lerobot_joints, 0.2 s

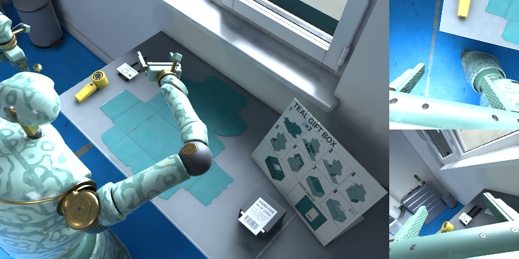R joints 124 26 -109 96 96 5 25, 633 77 333, 41 90 -14, 85 -43 -31, 110. L joints 56 146 -24 138 -70 93 163, 267 389 299, 0 0 -100, 0 -100 0, 110. Torso joints 179. Base. Camera 58 -707 1261, 40 41 -82, 71 -70 0
{"right_j1.pos": 124.2, "right_j2.pos": 26.3, "right_j3.pos": -109.1, "right_j4.pos": 95.5, "right_j5.pos": 95.7, "right_j6.pos": 5.0, "right_j7.pos": 25.1, "right_grip.pos": 100, "left_j1.pos": 55.8, "left_j2.pos": 146.2, "left_j3.pos": -24.3, "left_j4.pos": 138.2, "left_j5.pos": -69.5, "left_j6.pos": 92.9, "left_j7.pos": 163.3, "left_grip.pos": 100, "t1.pos": 178.7, "forward.pos": 0.0, "left.pos": 0.0, "turn_left.pos": 0.0}

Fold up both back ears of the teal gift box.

{"right_j1.pos": 122.4, "right_j2.pos": 28.3, "right_j3.pos": -108.0, "right_j4.pos": 92.0, "right_j5.pos": 112.2, "right_j6.pos": -13.6, "right_j7.pos": 27.5, "right_grip.pos": 100, "left_j1.pos": 55.8, "left_j2.pos": 146.2, "left_j3.pos": -24.3, "left_j4.pos": 138.2, "left_j5.pos": -69.5, "left_j6.pos": 92.9, "left_j7.pos": 163.3, "left_grip.pos": 100, "t1.pos": 178.7, "forward.pos": 0.0, "left.pos": 0.2, "turn_left.pos": 0.0}
